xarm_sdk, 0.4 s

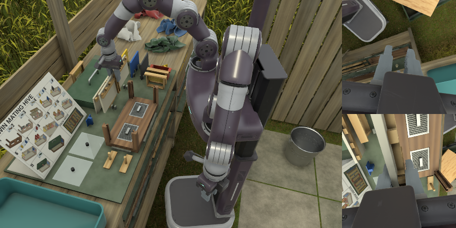R 475 -222 276, -9 1 -100, -93 35 9, 23. L 139 438 334, -1 1 -100, 78 63 0, 24. Base. Camera 322 848 1151, -8 -68 -73, -100 9 3
right.set_servo_cartesian([474.9, -221.9, 276.2, 175.1, -1.1, -110.4])
right.set_gripper_position(209)
left.set_servo_cartesian([139.4, 438.1, 334.2, -180.0, -0.6, 129.0])
left.set_gripper_position(217)
base.move(0.0, 0.0, 0.0)

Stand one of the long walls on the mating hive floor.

right.set_servo_cartesian([473.7, -177.2, 262.5, 173.2, -0.5, -110.3])
right.set_gripper_position(0)
left.set_servo_cartesian([139.3, 438.6, 334.0, -180.0, -0.6, 129.0])
base.move(0.0, -0.1, 0.0)
